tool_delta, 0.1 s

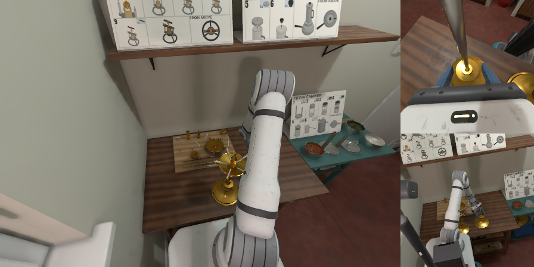R 334 718 455, 44 77 -47, -73 -1 -69, 68. Base. Camera 823, 0 71 71, 100 0 0

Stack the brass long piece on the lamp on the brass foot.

R489500467502500498500 B500500500
